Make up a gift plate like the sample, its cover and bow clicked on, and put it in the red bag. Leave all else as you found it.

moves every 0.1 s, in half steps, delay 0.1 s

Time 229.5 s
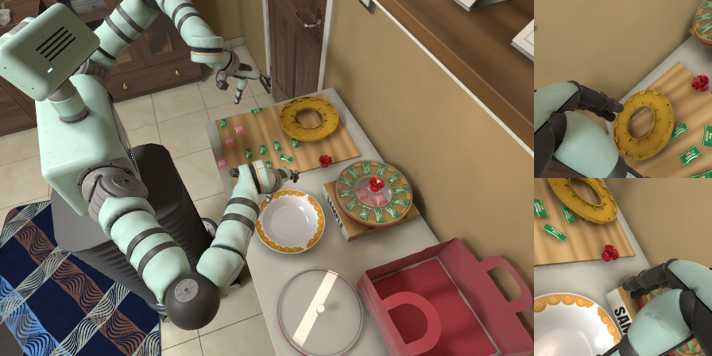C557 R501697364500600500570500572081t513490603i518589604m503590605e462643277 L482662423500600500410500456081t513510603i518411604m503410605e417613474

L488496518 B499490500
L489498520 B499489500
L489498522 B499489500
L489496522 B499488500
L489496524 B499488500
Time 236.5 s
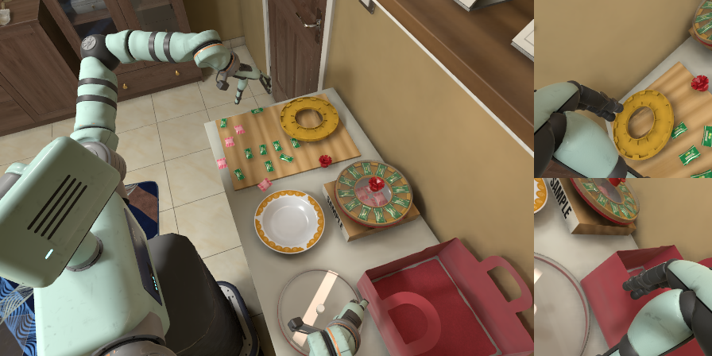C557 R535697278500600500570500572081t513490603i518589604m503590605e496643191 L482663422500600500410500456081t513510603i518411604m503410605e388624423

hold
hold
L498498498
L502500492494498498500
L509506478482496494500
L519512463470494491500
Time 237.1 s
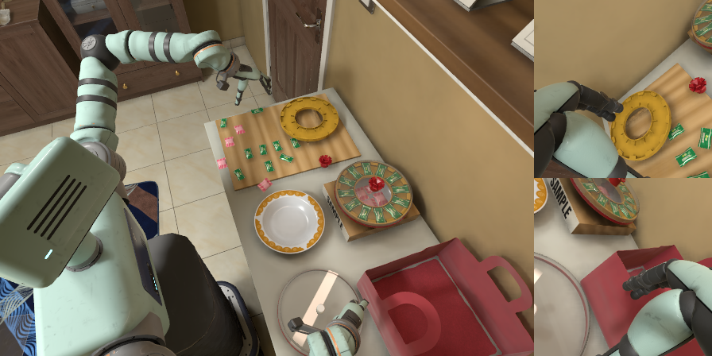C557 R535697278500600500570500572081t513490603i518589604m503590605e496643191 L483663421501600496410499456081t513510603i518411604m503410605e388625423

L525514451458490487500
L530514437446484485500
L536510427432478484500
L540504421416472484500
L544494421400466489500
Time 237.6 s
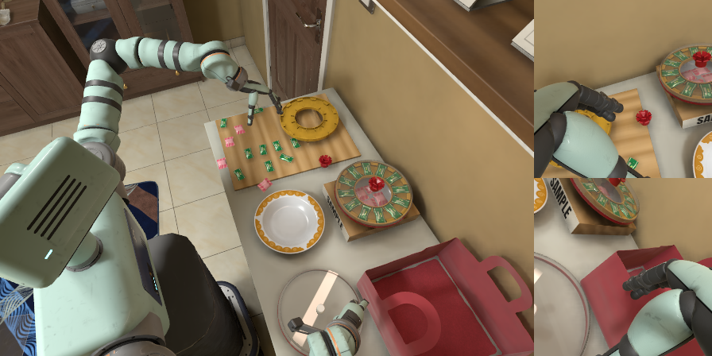C557 R535697278500600500570500572081t513490603i518589604m503590605e496643191 L493667403517584448417484446081t513510603i518411604m503410605e391628425

L546482433386458493500
L549470451372448497500
L549464477360440504500
L548466511348436512500
L543472545338436516500
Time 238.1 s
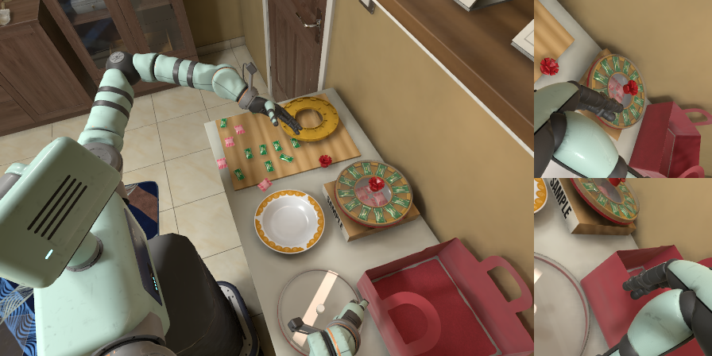C557 R535697278500600500570500572081t513490603i518589604m503590605e496643191 L508657389557491418441426467081t513510603i518411604m503410605e395640427

L534484573332434518500
L520498591328436519500
L505512596326442517500
L488526592326446515500e488568494
L474538579330452510500
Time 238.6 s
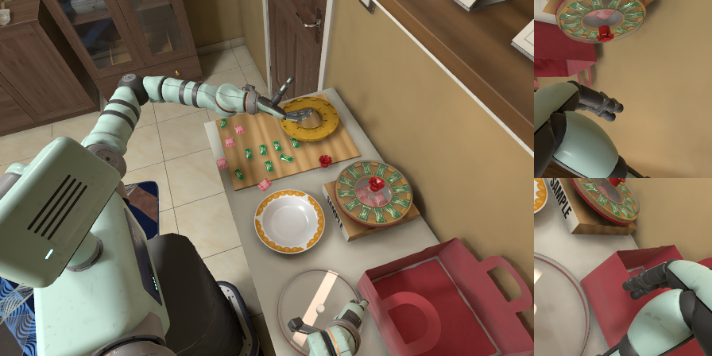C557 R535697278500600500570500572081t513490603i518589604m503590605e496643191 L515656415584456532447446565081t513510603i518411604m503410605e394659428

L464548559336456508500
L453556539340460510500e482560486
L445560521350462510500e478560485
L438560508362462512500e474554483
L432558502376464515500e471550481
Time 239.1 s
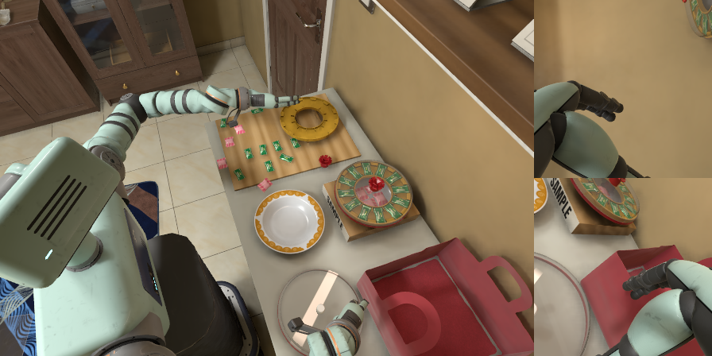C557 R535697278500600500570500572081t513490603i518589604m503590605e496643191 L503675428560554559420541544081t513510603i518411604m503410605e388675425

L424558504394466519500e465542481
L416560514415468526500e459534481
L407562530437472532500e457526481
L395566545459478537500e451518481
L389564553475486541500e454510483
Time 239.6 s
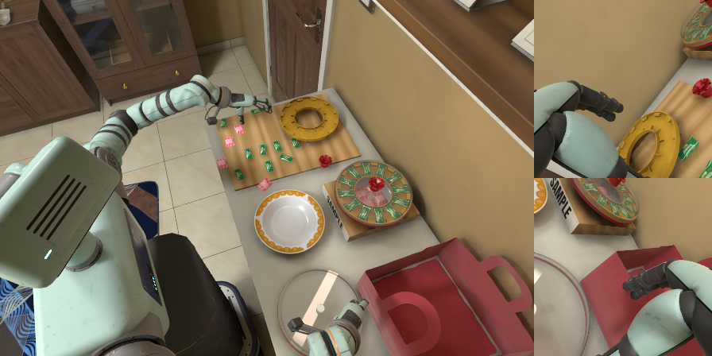C557 R535697278500600500570500572081t513490603i518589604m503590605e496643191 L479694432530595508407531481081t513510603i518411604m503410605e377685420

L395554553487494538500e460502487
L409542544495498532500e466498491
L431528534499502524500e476496495
L456516519500502516500e486494498
L480504509e494496500
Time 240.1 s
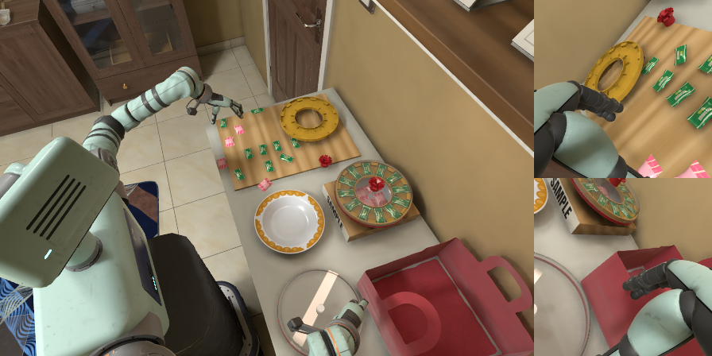C557 R535697278500600500570500572081t513490603i518589604m503590605e496644191 L454707443502600499403502476081t513510603i518411604m503410605e366687416

hold
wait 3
L498496498
L498494496
hold
hold
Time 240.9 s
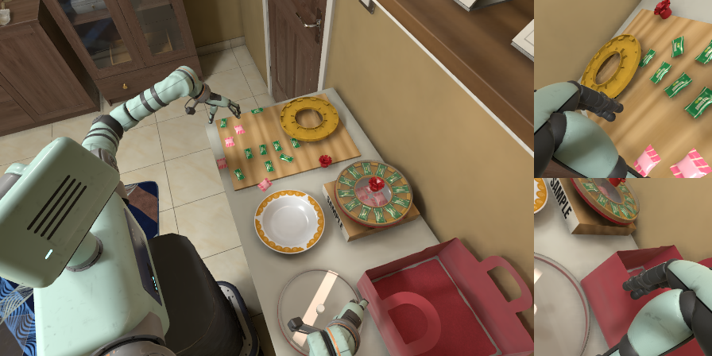C557 R535697278500600500570500572081t513490603i518589604m503590605e496644191 L453707444500600500403500476081t513510603i518411604m503410605e365686416

L498526498t500499500i500501500m500501500
L498556498500502500500t500494501i500506501m500507500
L498570500t500489501i500512501m500512500
L498574500t500485501i500514501m500512500e505548470
L498570498t500487500i500512500m500512500e507546470
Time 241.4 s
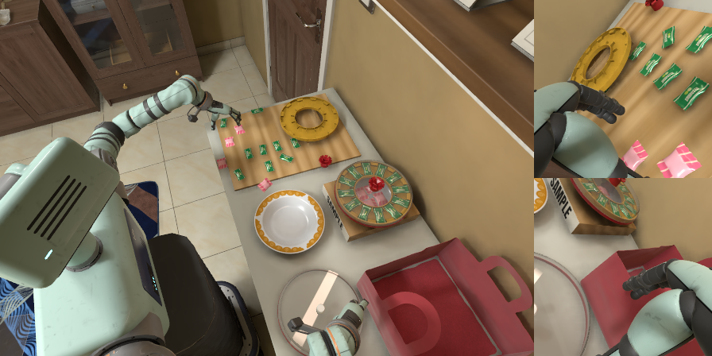C557 R535697278500600500570500572081t513490603i518589604m503590605e496644191 L453717444500600500403500476076t513505604i518417605m503416605e365692412

L498560498t500488500i500510500m500512500e505536476
L498534498t500492500i500505500m500504500e504520486
L498508498t500497500i500501500m500501500
Lt500497500i500501500m500501500
Lt501486498i500509499m500506499
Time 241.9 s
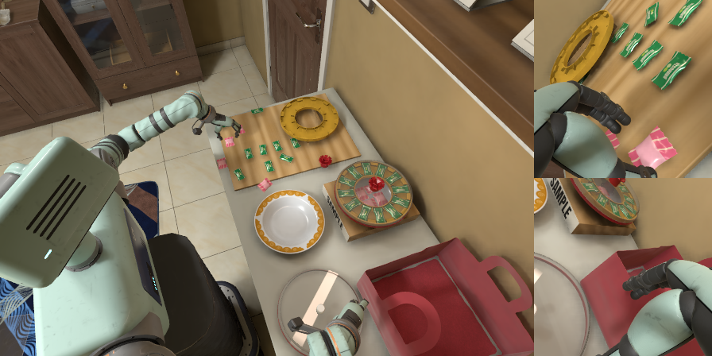C557 R535697278500600500570500572081t513490603i518589604m503590605e496643191 L453731444500600500403500476047t513489605i518431606m503429605e366700407

Lt500499500i500502500m500502500
Lt500496500i500504500m500503500
L498500498t499507500i500497500m500500501
L498512498502502500500
L500526500t500504500
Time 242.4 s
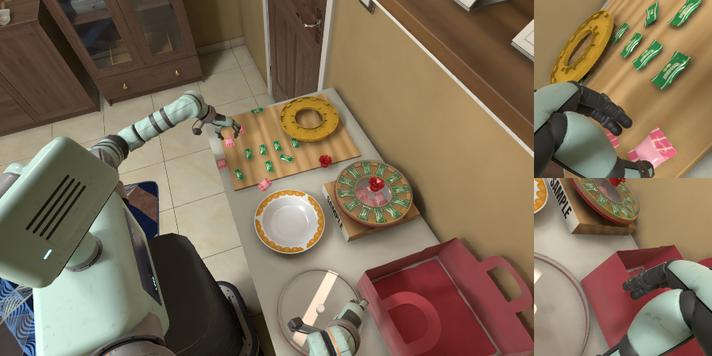C557 R535697278500600500570500572081t513490603i518589604m503590605e496643191 L452731443500600500403500476038t513485604i518435605m504433605e366700407

L500528500
L498522498
L498512498
hold
Lm500499500
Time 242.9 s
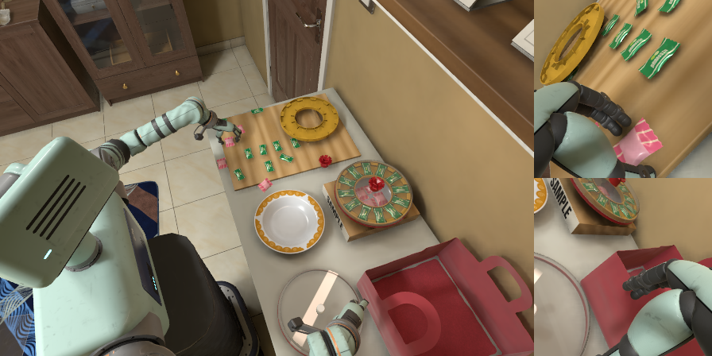C557 R535697278500600500570500572081t513490603i518589604m503590605e496643191 L453737443500600501403500477043t513489604i518433605m504433605e367703405

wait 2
L498498500
Lt500497500i500503500m500502500
Lt500492500i500508500m500508500
Lt500497500i500504500m500504500
Lt500495500i500503500m500501500
Lt500490498i500505499m500502499
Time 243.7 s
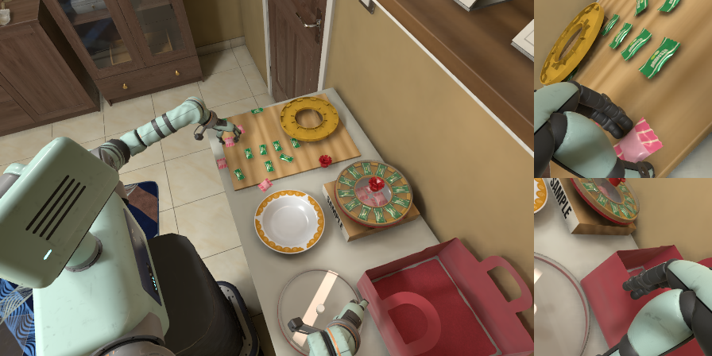C557 R535697278500600500570500572081t513490603i518589604m503590605e496643191 L453737444500600501403500477034t513485604i518438605m504438605e367703405

Lt500488498i500506499m500503499
L500494498500502500500i500506499
L506482490500508500500i500507499m500504500
L513468478500514500500t501492499
L529470455500524500500t501491498
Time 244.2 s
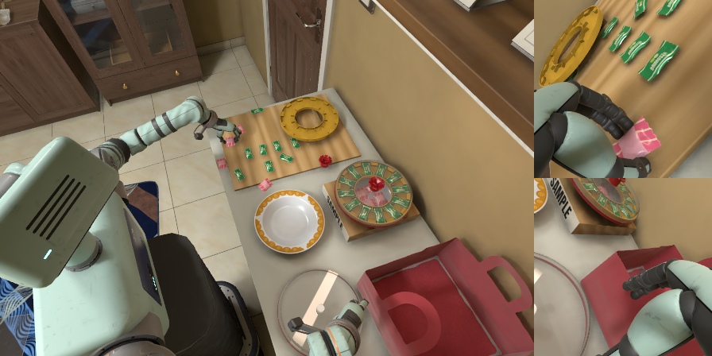C557 R535697278500600500570500572081t513490603i518589604m503590605e496643191 L453736443500600501402500480030t513481604i518439605m503438605e367702406

L546478437500536500500m500504499e532500513
L558484420500544500500e548506511
L566488410498550500500e558506510
L570490406498552500500e566506512
L569490404498552500500e574506508
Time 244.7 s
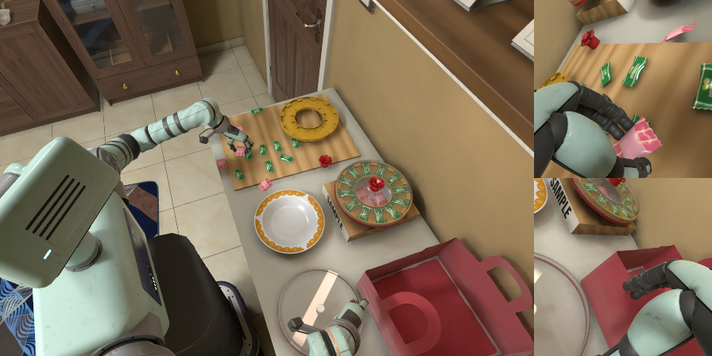C557 R535697278500600500570500572081t513490603i518589604m503590605e496643191 L467731425499600501401499515030t513481604i518439605m503438605e376702409

L567488404498554498500e582504504
L569488404500554498500e588502498
L570490406500552500500e596502493
L570488406498552500500e602498485
L569490404498552498500e603494477
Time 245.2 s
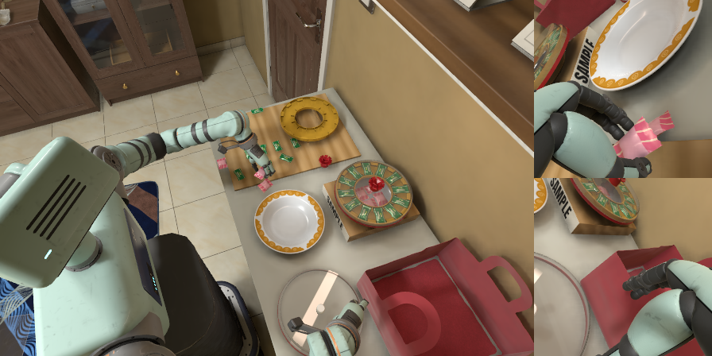C557 R535697278500600500570500572081t513490603i518589604m503590605e496643191 L485729401500600501418499558030t513481604i518439605m503438605e400702410

L568490406500552498500e605490469
L562490410500550500500e603486463
L558490418498546500500e595482459
L550500431498538498500e579486456
L539508445500530498500
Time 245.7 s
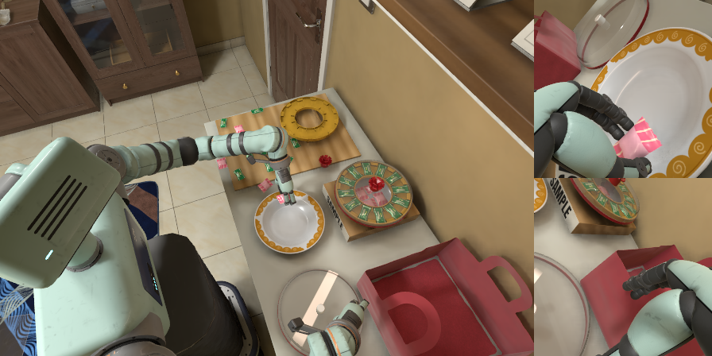C557 R535697278500600500570500572081t513490603i518589604m503590605e496643191 L505727373499600500460499592030t513481604i518439605m503438605e428699401

L519506469500516498500
L502500492500504498500
L496496500
hold
L498496502500500500500
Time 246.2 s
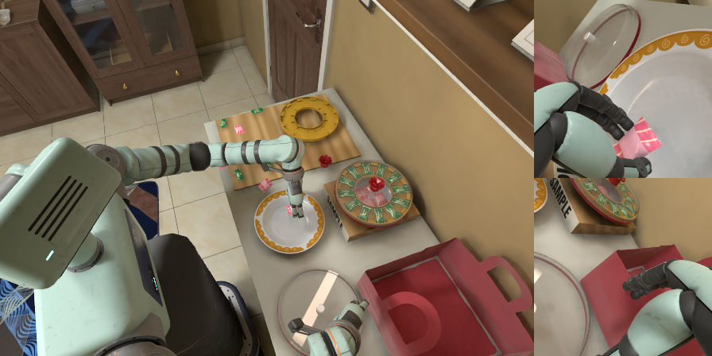C557 R535697278500600500570500572081t513490603i518589604m503590605e496643191 L511729365500600500473500596030t513481604i518439605m503438605e436698396

hold
L498512500
L496534502
L494540504498498502500
L496528502
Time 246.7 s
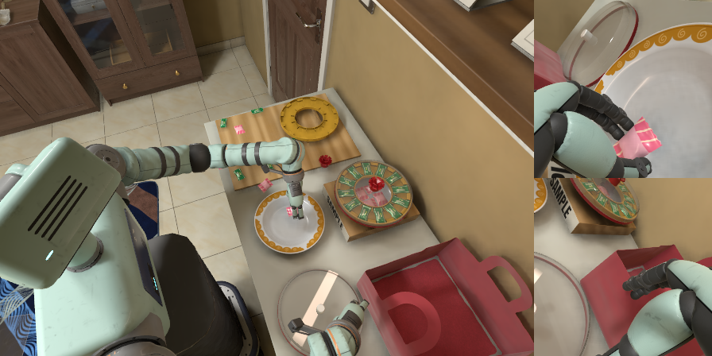C557 R535697278500600500570500572081t513490603i518589604m503590605e496643191 L511732365500600500473500596030t513481604i518439605m503438605e436699395

L498514500t501495499i500503499m500502499
Lt499500500i500501500m500501500
Lt500501500i500499500m500499500
Lt500501500i500498500m500498500
Lt500501500i500498500m500498500
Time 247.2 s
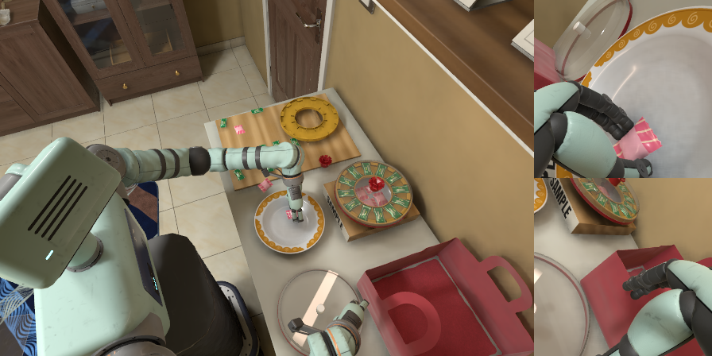C557 R535697278500600500570500572081t513490603i518589604m503590605e496643191 L511737366499600500473500596032t513483604i518438605m503438605e436700393

hold
L496478504500494498500t500505500i500496500m500496500
L492444510500484498500
L477436537500470500500t500505500
L456460577500458500500i500498500e437502550
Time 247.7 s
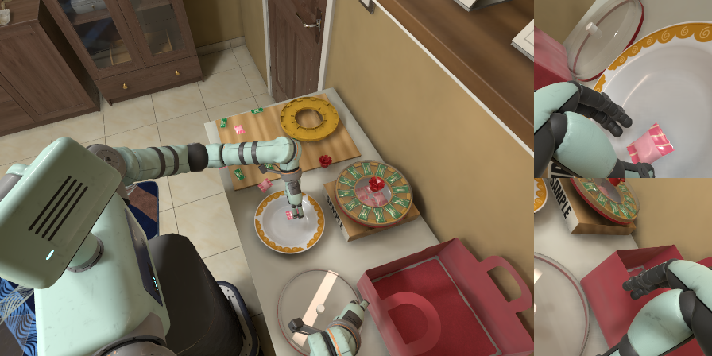C557 R535697278500600500570500572081t513490603i518589604m503590605e496643191 L510729368500600500464500593041t513487604i518434605m503433605e434699396

L443482604500450500500e415510548
L437492614500446500500e407506544
L437496614500446500500e407502538
L439496612500448500500e413498530
L439496612500448502500e419494524
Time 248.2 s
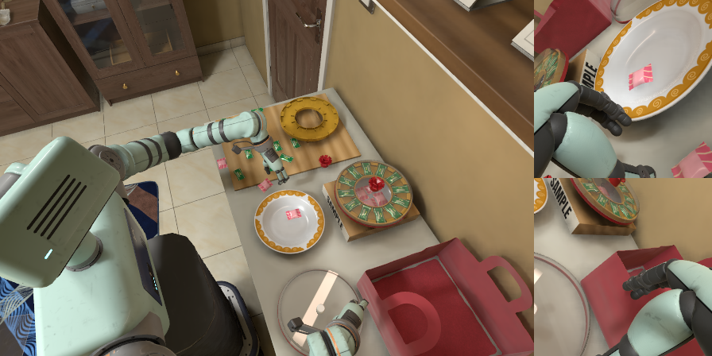C557 R535697278500600500570500572081t513490603i518589604m503590605e496643191 L494726397500600500424500565043t513489604i518433605m503433605e411700409

L439496612500446502500e422492518
L439496612500446500500e428490514
L439496612500448500500e436488510
L437496612502448500500e444488505
L439496612502446500500e452488505
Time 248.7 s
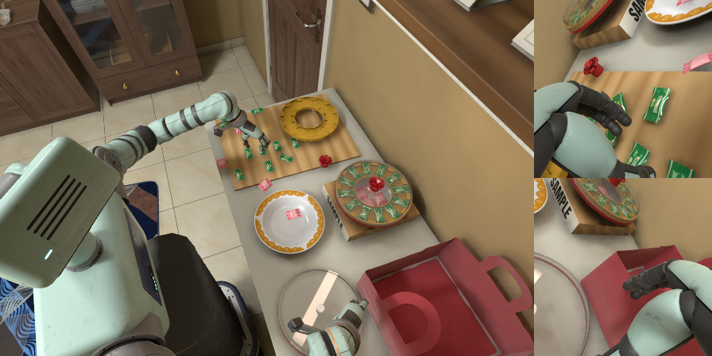C557 R535697278500600500570500572081t513490603i518589604m503590605e496643191 L477725428500600499402500519043t513489604i518433605m503433605e389698414

L441496610500446500500e462488505
L443498604500450502500e472488503
L452510587502456502500
L466532563502462500500
L479534535502474500500
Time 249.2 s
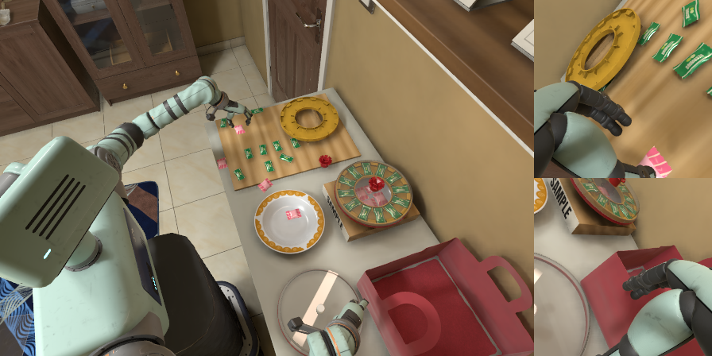C557 R535697278500600500570500572081t513490603i518589604m503590605e496643191 L463727456500600499404500472043t513489604i518433605m503433605e379695415

L492516512
hold
L500498496
hold
L500506496
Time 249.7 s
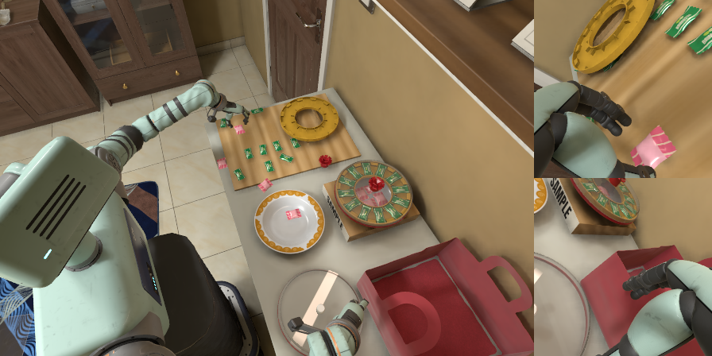C557 R535697278500600500570500572081t513490603i518589604m503590605e496643191 L461731459500600500406500465043t513489604i518433605m503433605e378697413

L502520494
L502528496
L500526498
L498516498t500494500i500505500m500506500
L498504498t500488500i500511500m500511500
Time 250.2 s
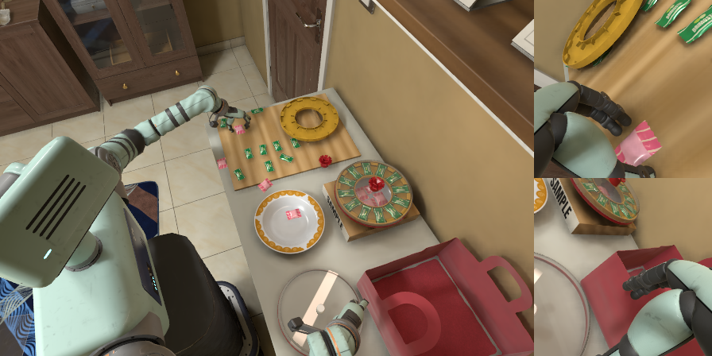C557 R535697278500600500570500572081t513490603i518589604m503590605e496643191 L461737459500600500406500465043t513489604i518433605m503433605e379699412

Lt500497500i500502500m500501500
L498500498500498502500t501493499i499504499m500502499
L498500498t501490498i499505499m500502499
hold
L500486498i500507499
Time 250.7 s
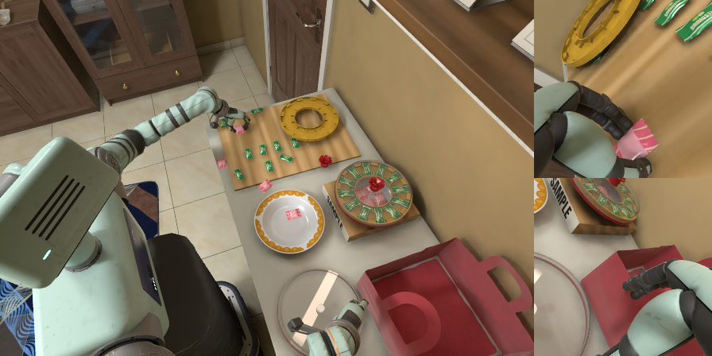C557 R535697278500600500570500572081t513490603i518589604m503590605e496643191 L461737458499600500407499464030t513481604i517438605m503438605e379699412

L502464494m500504499
L511448476t500491498i500507499
L525448445
L538462419e510508498
L549480399e522522489
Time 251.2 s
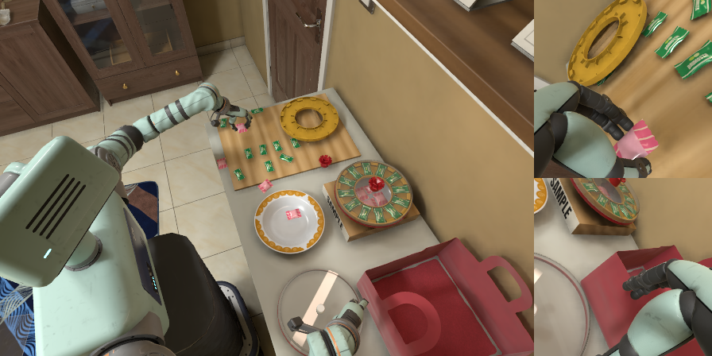C557 R535697278500600500570500572081t513490603i518589604m503590605e496643191 L465727450499600500407499464030t512481604i518439605m503439605e378696413

L557492390
L557496386
L555498387500502498500
L555498387e557530476
L557496386498504500500e567532472
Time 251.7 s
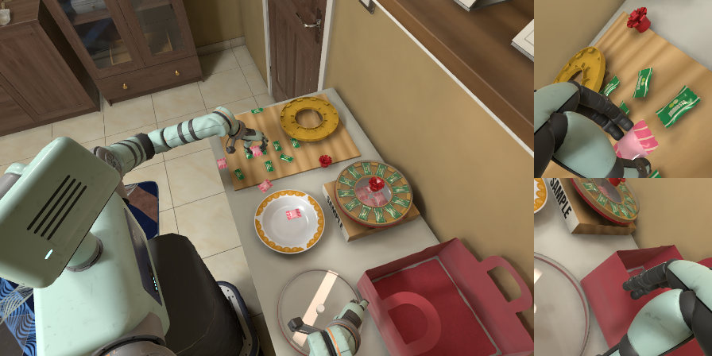C557 R535697278500600500570500572081t513490603i518589604m503590605e496643191 L481726419500600501407500464030t512481604i518439605m503439605e387703410

L557496388498506500500e573528468
L555498387
L555496387500504500500
L555496389500506500500
L555496389
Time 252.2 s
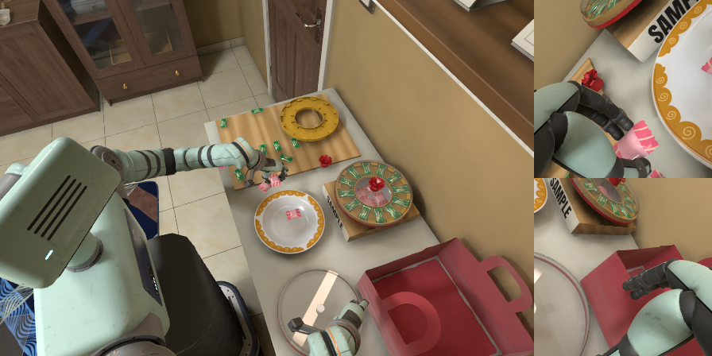C557 R535697278500600500570500572081t513490603i518589604m503590605e496643191 L498726388499600501405499468030t512481604i518439605m503439605e408710400

L553498391498504498500
L551498395498504498500
L546502407500504500500
L536510423500504500500
L523512449
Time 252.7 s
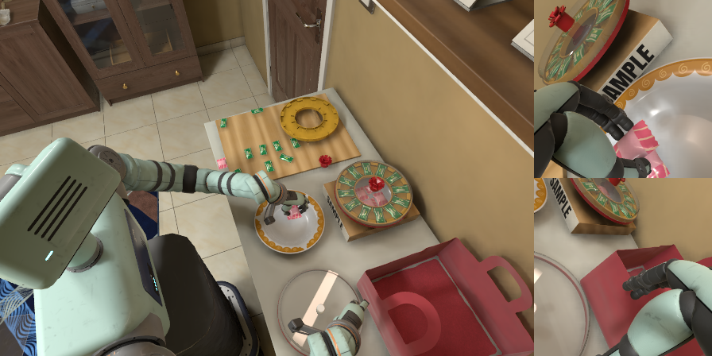C557 R535697277500600500570500572081t513490603i518589604m503590605e496643191 L512727359499600501404499472030t512481604i518439605m503439605e428712384

L507504480498502498500
hold
L496498502
hold
L498510502
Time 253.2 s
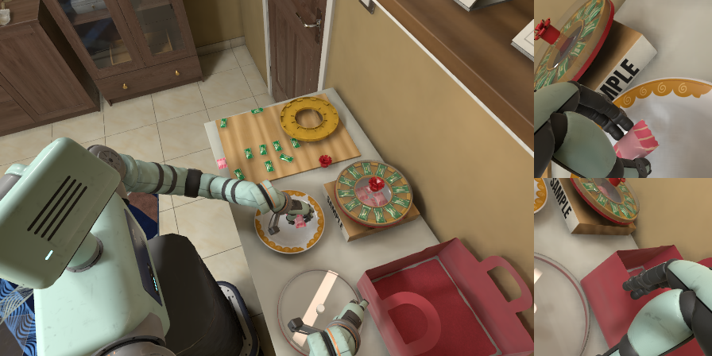C557 R535697278500600500570500572081t513490603i518589604m503590605e496643191 L515729355499600500404500473030t512481604i518439605m503439605e431712381

L498532504
L496540504500500498500
L496530502
L496514502t500495500i500503500m500502500
Lt500499500i500501500m500501500
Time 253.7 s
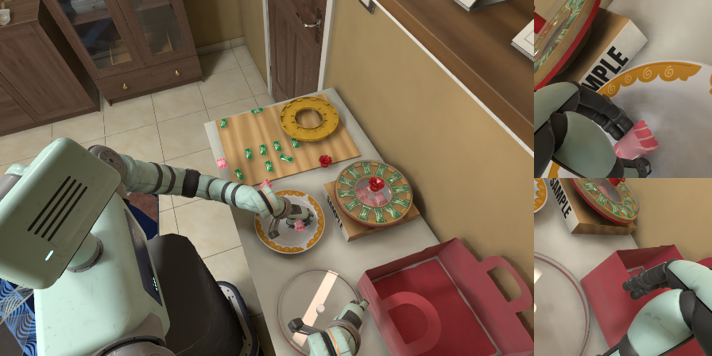C557 R535697278500600500570500572081t513490603i518589604m503590605e496643191 L515737355500600500404500473030t512481604i518439605m503439605e428714381

Lt500501500i500499500m500499500
Lt500501500i500498500m500498500
Lt500501500
hold
L494478504500506500500t500505500i500496500m500496500
L490442508500518500500t500511500i500490500m500490500
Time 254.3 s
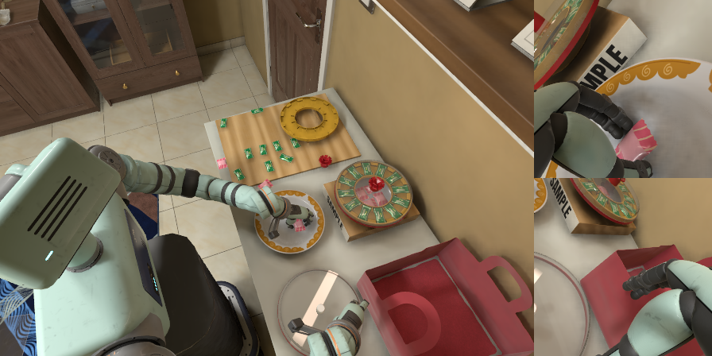C557 R535697278500600500570500572081t513490603i518589604m503590605e496643191 L515737355500600500404500473034t512483604i518437605m503437605e428714381

L467436529500532500500t500512500i500489500m500490500e485478554
L434464562500546500500m500492500e438478588
L410488584498556500500e403478597
L400496593498558502500t501502500e388470591
L400498595500558502500e388462577
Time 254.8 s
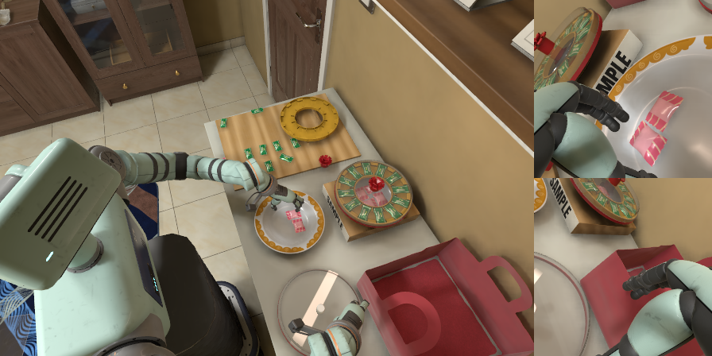C557 R535697278500600500570500572081t513490603i518589604m503590605e496643191 L502727367501600500400501507057t512495604i518426605m503426605e416709398

L402498593500558500500e392456563
L402500591498558500500e401454549
L402500591498558502500e413452536
L402500593500558502500e429452526
L404500593500556502500e443454522
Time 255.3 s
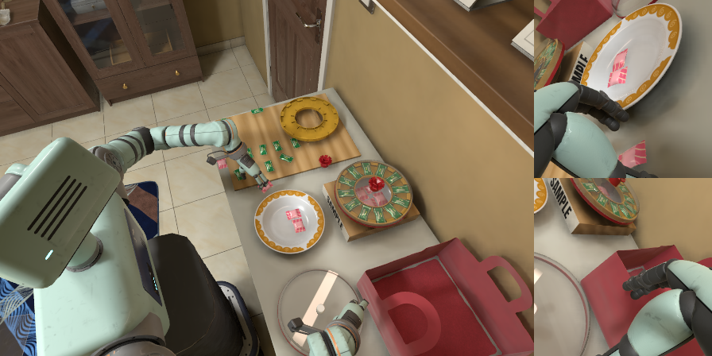C557 R535697278500600500570500572081t513490603i518589604m503590605e496643191 L475727392501600500419501559058t513496604i518426605m503425605e387697414

L404502591500556502500e454458517
L408502586500554502500e466460515
L422512572500548502500e482472510
L443532554500542502500
L465534531500528502500
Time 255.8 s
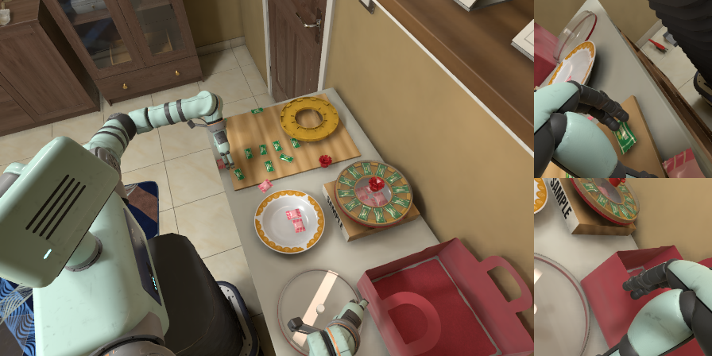C557 R535697278500600500570500572081t513490603i518589604m503590605e496643191 L451729416501600499459501591058t513496604i518426605m503425605e374687418

L484516512502512502500
hold
hold
L498498498
L498506498
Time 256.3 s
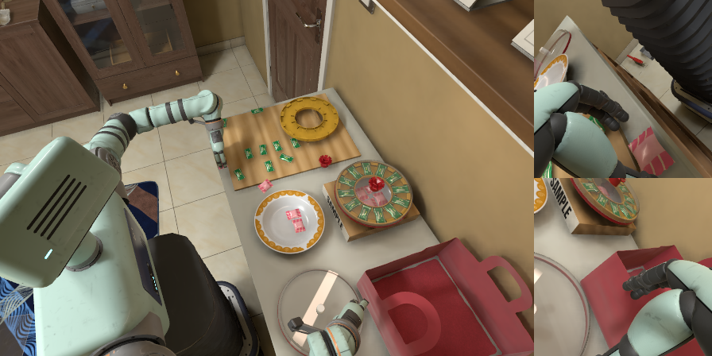C557 R535697278500600500570500572081t513490603i518589604m503590605e496643191 L446733420500600500471500596058t513496604i518426605m503425605e375687418

L496520498
L496526498
L498524498
L498518498
hold
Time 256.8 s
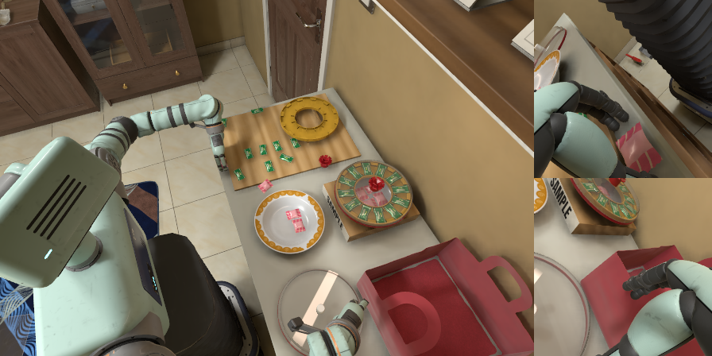C557 R535697278500600500570500572081t513490603i518589604m503590605e496643191 L446739420500600500471500596058t513496604i518426605m503425605e375690417

hold
Lt500497500i500503500m500503500
Lt500495500i500505500m500505500
Lt500495500
Lt500495500i500505500m500505500
Lt500499500i500501500m500501500
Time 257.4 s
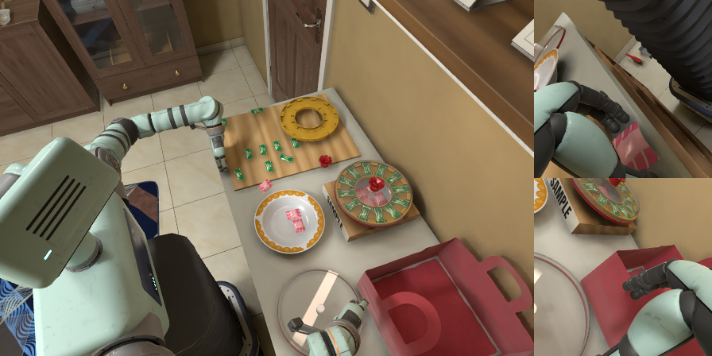C557 R535697278500600500570500572081t513490603i518589604m503590605e496643191 L446740420500600500471500596052t513493604i518428605m503429605e376691416

Lt500495500i500503500m500501500
Lt500492500i500505500m500502500
hold
Li500505500
L498500500t500494500i500505500m500503500
hold
L498500498m500503500
L500500490t500493499m500503500
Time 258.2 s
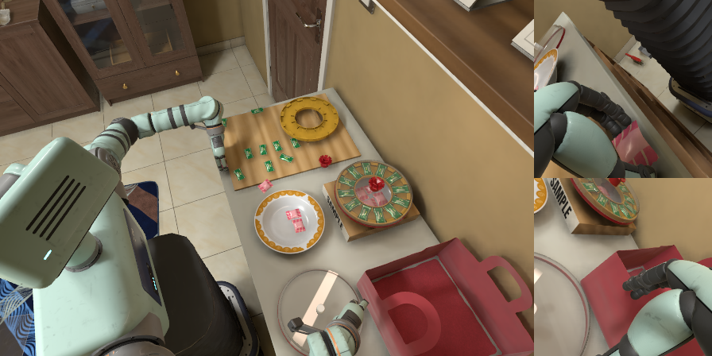C557 R535697278500600500570500572081t513490603i518589604m503590605e496643191 L446740420500600500471500596044t513489605i518432605m503432605e376691416

L502500482t500493499
L503500478t500494499i500502500
L503500476t500495500i500501500
L507500468t500496500m500501500
L511500458t500497500
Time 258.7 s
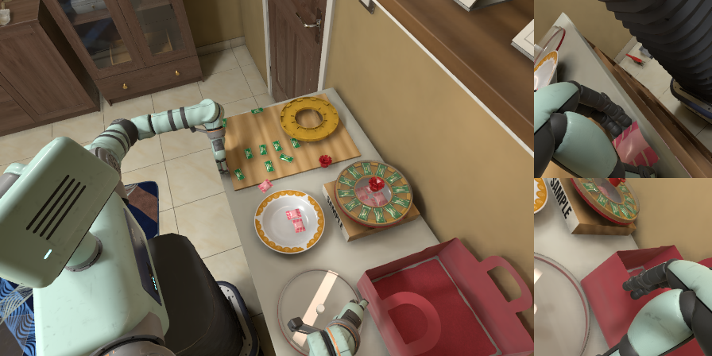C557 R535697278500600500570500572081t513490603i518589604m503590605e496643191 L447740416500600500471500596043t513489604i518433605m503433605e375692416

L511500456t500497500i500500499
L511500454
L511500454
L511498454t501492499i500502500e508518490
L513498456t501490499i500503500
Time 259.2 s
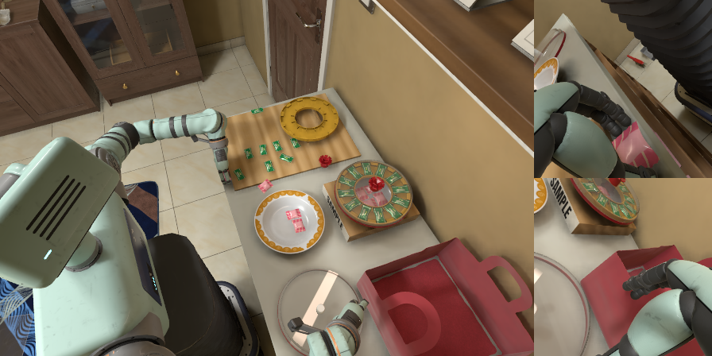C557 R535697278500600500570500572081t513490603i518589604m503590605e496643191 L451740404500600500471500596045t513490605i518433605m503434605e376694415

L513500456m500502500
L511500454t500494500
L511498454t500495499i500503500m500501500
L511498456t500496499i500502500
L513500456t500497500i500501501
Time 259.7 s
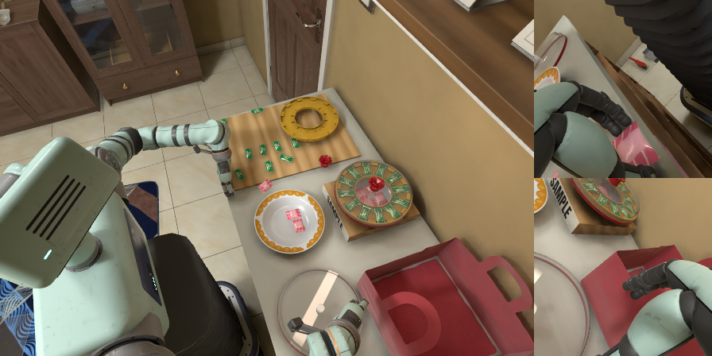C557 R535697278500600500570500572081t513490603i518589604m503590605e496643191 L454740393500600500471500596043t513489605i518433605m503433605e378698412

L513498456
L515498460t500496500i500501500e520518489
L525500465e530520489
L533500473e538516491
L533500479
